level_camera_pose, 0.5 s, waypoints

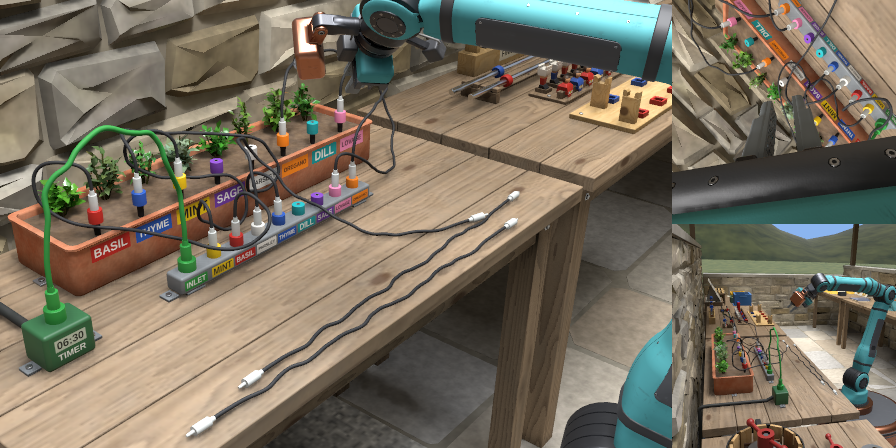R 29 390 1233, -24 69 68, 7 71 -70, 19. Camera 1527, 0 46 89, 100 -1 0
R507598558476569568507571430019

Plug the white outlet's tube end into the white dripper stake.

R528597574498575566450556434019
